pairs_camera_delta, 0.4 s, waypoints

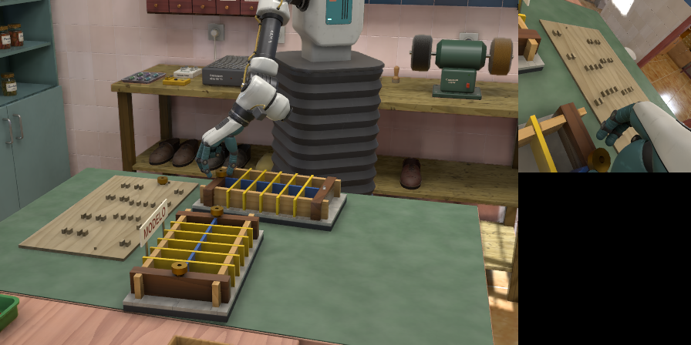R -104 -4 1659, -1 94 35, -97 8 -23, 38, tips 15 20 125, 24 73 126, 6 73 125, -10 40 66, -22 39 60. Base. Camera 640, 0 -94 -34

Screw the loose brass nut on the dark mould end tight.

position x=+2 y=+0 z=+2 rotation rx=+0.1 ry=-24.2 rz=-9.0 grip=-2 thumb thumb_x=+0 thumb_y=+1 thumb_z=+0 index index_x=+0 index_y=+1 index_z=-1 middle middle_x=+0 middle_y=+0 middle_z=-1 ring ring_x=+0 ring_y=+0 ring_z=+0 little little_x=+0 little_y=+0 little_z=+0 | base forward=+0 left=+0 turn_left=+0.0
